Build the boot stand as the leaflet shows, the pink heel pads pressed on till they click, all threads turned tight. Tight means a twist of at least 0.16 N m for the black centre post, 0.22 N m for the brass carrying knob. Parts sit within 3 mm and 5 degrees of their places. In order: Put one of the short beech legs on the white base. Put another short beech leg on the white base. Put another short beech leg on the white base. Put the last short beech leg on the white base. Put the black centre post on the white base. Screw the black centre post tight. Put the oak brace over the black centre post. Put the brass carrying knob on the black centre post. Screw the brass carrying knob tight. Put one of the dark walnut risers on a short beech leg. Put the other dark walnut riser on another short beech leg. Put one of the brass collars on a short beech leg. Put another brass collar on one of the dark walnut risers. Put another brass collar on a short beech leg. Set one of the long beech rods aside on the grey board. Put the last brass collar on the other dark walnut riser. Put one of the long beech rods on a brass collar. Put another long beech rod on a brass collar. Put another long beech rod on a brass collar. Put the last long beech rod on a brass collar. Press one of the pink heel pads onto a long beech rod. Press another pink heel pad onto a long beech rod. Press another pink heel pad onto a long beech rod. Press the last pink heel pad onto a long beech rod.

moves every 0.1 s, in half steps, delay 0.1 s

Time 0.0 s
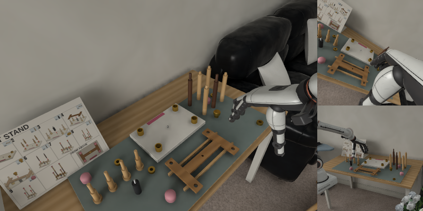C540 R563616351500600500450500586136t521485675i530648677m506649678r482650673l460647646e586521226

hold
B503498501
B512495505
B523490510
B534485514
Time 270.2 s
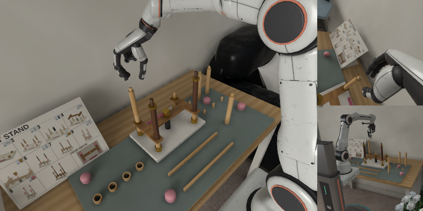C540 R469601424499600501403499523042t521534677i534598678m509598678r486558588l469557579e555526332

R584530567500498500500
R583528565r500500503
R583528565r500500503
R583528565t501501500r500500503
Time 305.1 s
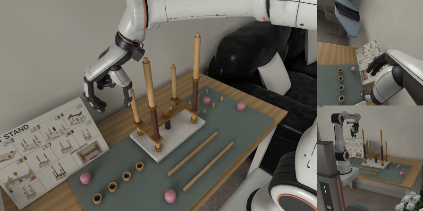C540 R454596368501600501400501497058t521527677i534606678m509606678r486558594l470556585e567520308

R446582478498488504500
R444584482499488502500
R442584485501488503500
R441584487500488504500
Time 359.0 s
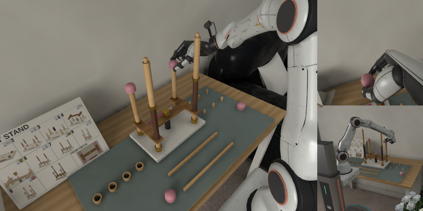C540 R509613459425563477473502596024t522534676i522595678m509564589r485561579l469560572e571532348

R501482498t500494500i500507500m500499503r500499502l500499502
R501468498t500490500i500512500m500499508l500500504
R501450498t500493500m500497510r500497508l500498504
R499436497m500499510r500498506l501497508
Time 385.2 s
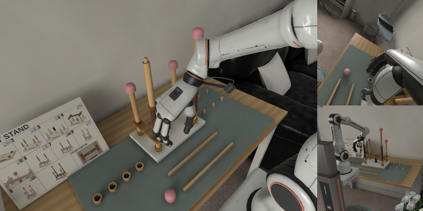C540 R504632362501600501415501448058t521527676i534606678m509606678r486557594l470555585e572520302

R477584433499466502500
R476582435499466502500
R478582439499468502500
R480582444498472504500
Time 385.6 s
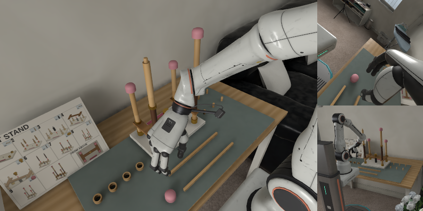C540 R498653346501600501433502426058t521527676i534606678m509606678r486557594l470555585e563521314

R487582457498480504500
R492578473498486504500
R496562486
R498542495501498503500
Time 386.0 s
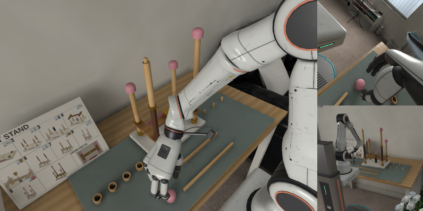C540 R495669338501600500444501417058t521527676i534606678m509606678r486557594l470555585e554524322

R503518499
hold
R502498501
hold
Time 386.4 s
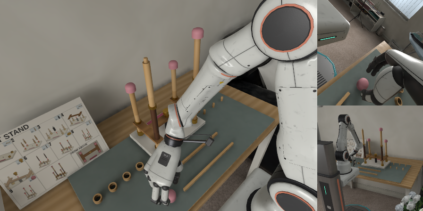C540 R495675337500600501445501416058t521527676i534606678m509606678r486557594l470555585e550526325

R500502500t500503500i500498500m500497500
R500510500499500502500t500505500i500496500m500495500
R499520502i500496500m500495500
R499528502499500502500t500504500i500496500m500495500
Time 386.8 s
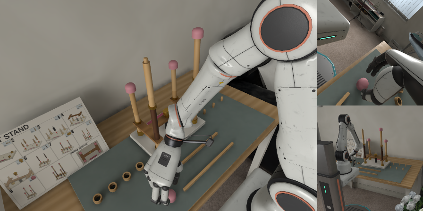C540 R494677337500600500445500416051t521531676i534603678m509602678r486557594l470555585e548527327

R499534502t500504500i500496500m500495500
R500528500i500496500m500495500
R502520501t500504500i500496500m500495500
R502510501502502501500t500504500i500496500m500495500
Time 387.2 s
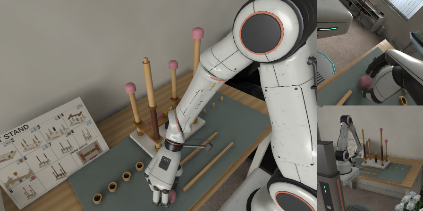C540 R494683338499600500445500416042t521534676i534598678m509597678r486557594l470555585e545529332

R503502499502504501500t500504500i500496500m500495500
R501500498499504502500t500502499i499500500m500498499
R500500500499504502500t501509498i499497499m500496498r500501497l500501498
R502500501500504500500t501516496i499495498m500494497r500500496l501500496
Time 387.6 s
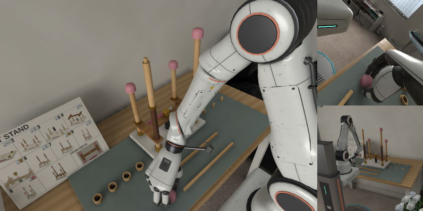C540 R494684338499600500443499418038t521535677i534596678m509593678r486557594l470555585e544530332

R503496499500504500500t501517496i499493498m500492497r500500496l501501496
R503480499t501517496i499493498r500500496l501501496
R503462499r500500496l501501496
R503438499m499492497r500501496
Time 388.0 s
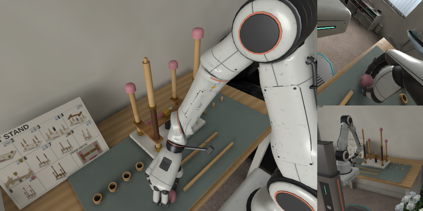C540 R494683338499600500441499419036t521538676i533595677m509593678r486557589l470556580e546529331

R500418500i499493499r500501496l500501497
R500404500r500501496l500501497
R500396500
R502392501i499492498r499501496l500501497
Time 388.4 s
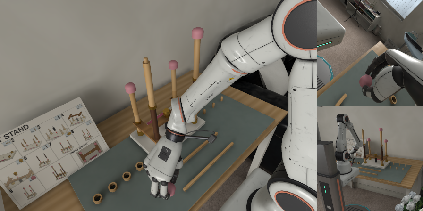C540 R494663338498600501441499419034t521539676i533595678m508592677r486558583l470558575e561522315

R502392501499500497500
R500392500
R499390502r500502499l500501499
R502392505
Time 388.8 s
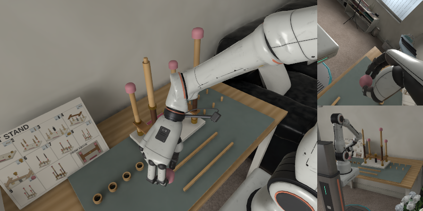C540 R494639338498600501441499419034t521539676i533595678m508592677r486559580l469559573e573520302

R503392511499502497500
R506396519497504496500
R509396530497506496500
R513402543499506497500
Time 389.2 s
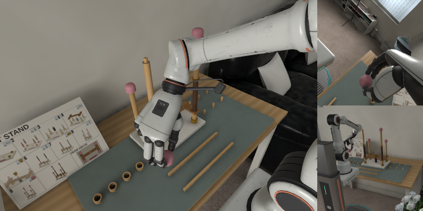C540 R495616340498600501440499420034t521539676i533595678m508592677r486560580l469560572e579521296

R517406554499508497500
R519414562497510496500
R518418568499510497500
R512420572499510497500
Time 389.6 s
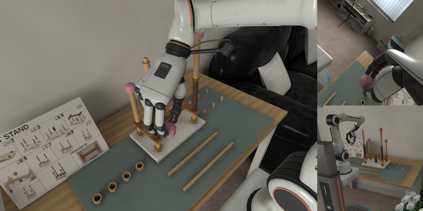C540 R498598351498600500435499424034t521539676i533595678m508592677r486560580l469560572e577521296

R506418574499512497500
R496418572500512496500
R486420569502512496500
R473420567501512498500
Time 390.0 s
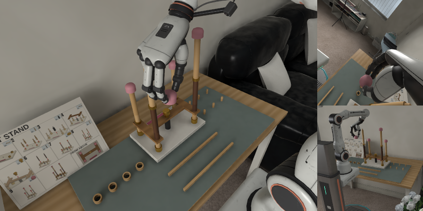C540 R499578368499600500428499430034t521539676i533595678m508592677r486560580l469560572e570520306

R464418564501512498500
R457420563501512498500
R453426559502512501500
R455438555502512501500
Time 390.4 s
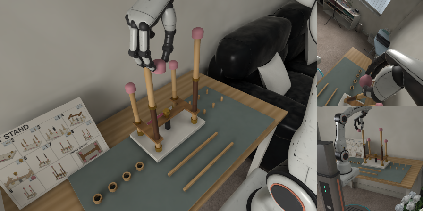C540 R491560382500600500422500437034t521539676i533595678m508592677r486560580l469560572e562522321

R459458548502510501500t500515497r499501499
R475494530502506501500
R491520513
R499518502
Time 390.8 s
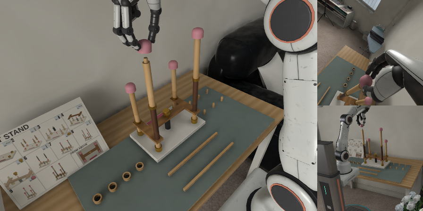C540 R484555390501600500419500442033t521539676i533595677m508592677r485561579l469560572e557525330

hold
hold
R500504500505500491500
R497510501508500484500
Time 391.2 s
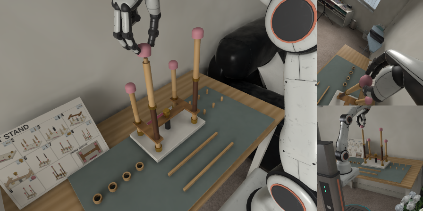C540 R484556390501600501419501442033t520539676i533595677m508592677r485561579l469560572e556525329

R494514499508500486500
R497514501506500489500
R500512500
R501512498
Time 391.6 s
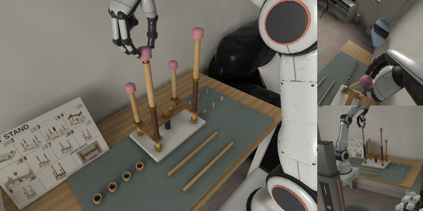C540 R483560391511599505419512442033t520539676i533595677m508592677r485561579l469560572e554526330

R504514497
R504514497
R503510499
hold
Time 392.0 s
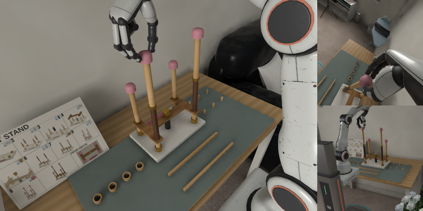C540 R483563391511599506419512442033t520539676i533595677m508592677r485561579l469560572e555525328

hold
R503508499t502524493i499488497m500489496r500500501l501499501
R503516499t503532489i498484495m500485494
R502524501t503533489r500501500
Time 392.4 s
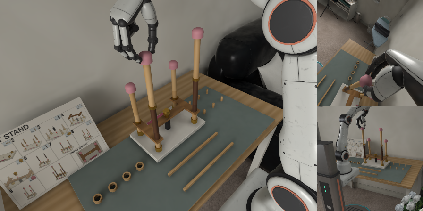C540 R483563391510599506419512442032t520539676i534594677m508592677r486561580l469559573e556525328

R501528503t503534489i498483496m500484495r500501499
R501528503t504535488i498484496m500483494l500500499
hold
R503518504
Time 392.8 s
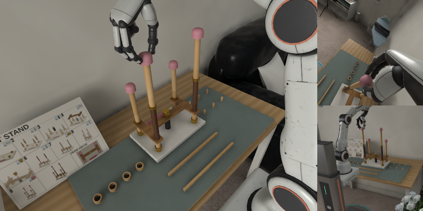C540 R483564390510599506419512443032t520539676i534593677m509591677r486561580l469559572e556525327

R502506505
R503496504
R504488502
R503488499
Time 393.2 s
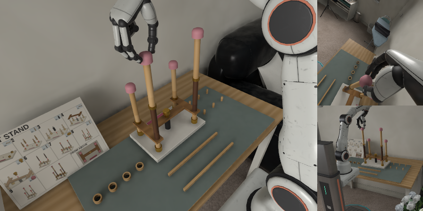C540 R483563391511599506419512442032t520539676i534593677m509591677r486561579l468559572e555525328

R503492499
hold
hold
R501502498t503526493i498488497m499487496
R501504498t501509498i499496499m500496499
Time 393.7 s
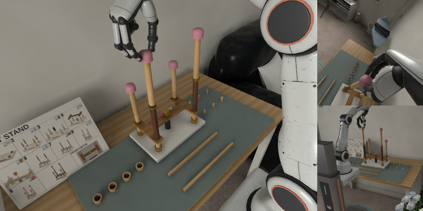C540 R483562391511599505419512442032t520539676i534593677m509591677r486561579l468559572e555525329

R503504499t500499500i500501500m500501500
R503504499t500499500i500501500
R503502499500498500500t500499500i500502500m500502500
R502500496500496500500t500498500i500502500m500502500
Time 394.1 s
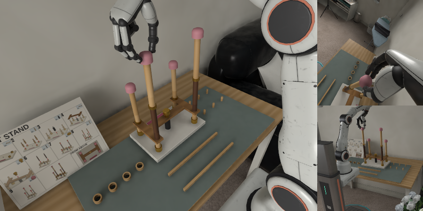C540 R483563391511599506419512442036t521537676i534595678m509593678r486561579l468559572e555525329

R501500498500496500500t500495500i500506500m500507500r500499502l500499502
R503496499500496500500t500488500i500511500m500513500r500500505
R503484499t501486500i499516500m500516500r500497508l501499506
R503466499t501484500i499517500m500517500r500499504l502496506
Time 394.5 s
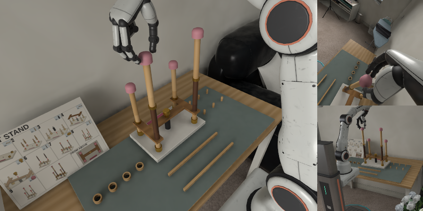C540 R483563391511599506421512440049t520531676i534602678m509601678r486561582l468558574e555526329

R503444499t501484500i500517500m500517500r500496506l501498507
R507432495t500485500i500515500m500515500r500498507l501499506
R527444474i500508500
R549462451
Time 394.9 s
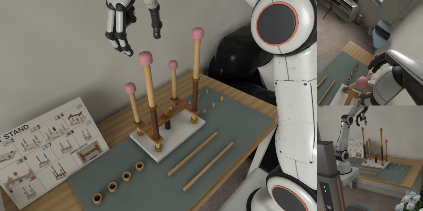C540 R484551390510599506421512440095t521509676i534626678m509625678r486557592l469555583e554526331

R567478434l500500501
R572492429
R572498428
R571500431
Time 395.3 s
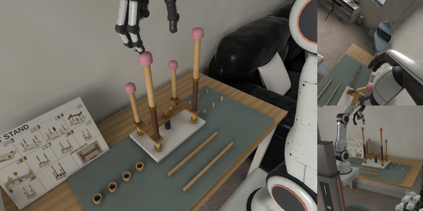C540 R498547376510599507421512440100t521506676i534627678m509627678r486557593l469555584e566521313

R566500435
R556500446
R539500460
R526500473
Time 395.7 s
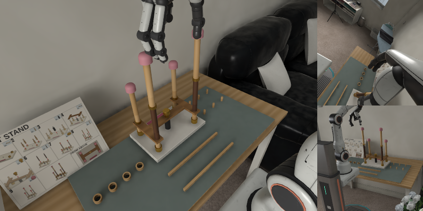C540 R511547363509599507421512440100t521506676i534627678m509627678r486557593l469555584e574520299

R514500487
hold
hold
hold
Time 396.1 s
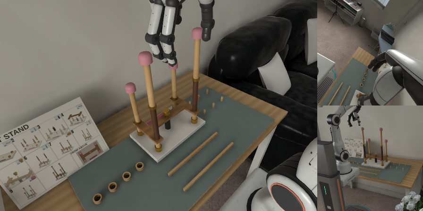C540 R513547361510599506421512440100t521506676i534627678m509627678r486557593l469555584e575520298

hold
hold
hold
hold
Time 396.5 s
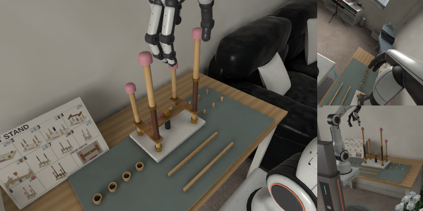C540 R513547361511599506421512440100t521506676i534627678m509627678r486557593l469555584e575520298

hold
hold
hold
hold
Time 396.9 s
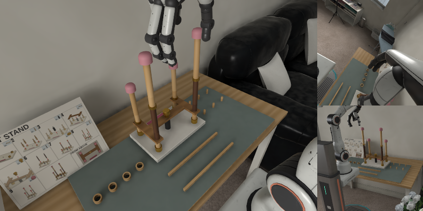C540 R513547361511599506421512440100t521506676i534627678m509627678r486557593l469555584e575520298

done
